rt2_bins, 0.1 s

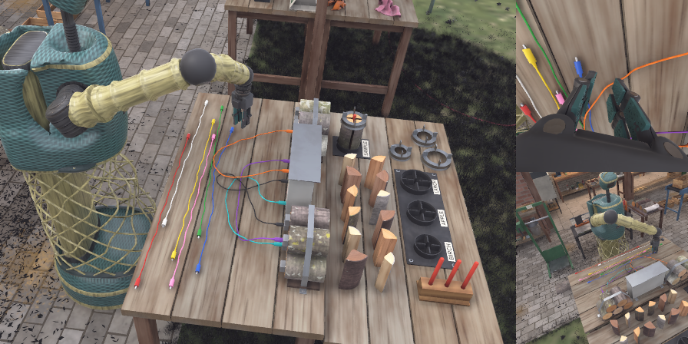R 665 130 89, 0 0 -100, 82 -57 0, 30. Base. Camera 710 -1628 1405, 2 74 -68, 100 2 5

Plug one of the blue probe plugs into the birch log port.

0 117 127 123 128 128 149 187 128 128 128
